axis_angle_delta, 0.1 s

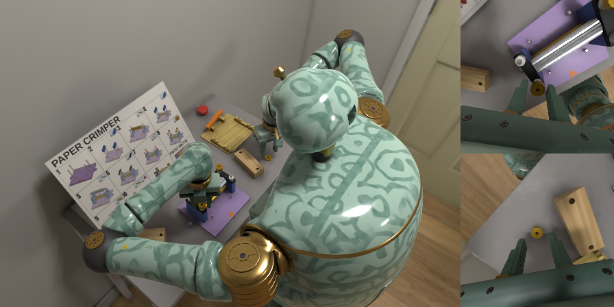R 335 -249 55, 0 0 -100, 51 86 0, 38. L 353 81 107, 0 0 -100, -73 -68 0, 31. Base. Camera -37 448 996, 39 -50 -78, -78 -62 1

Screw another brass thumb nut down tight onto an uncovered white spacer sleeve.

right position: 0.0 0.0 0.0
left position: -0.1 0.0 0.1; rotation: 0.00 0.00 1.00 28.5
base: 0.0 0.0 0.0
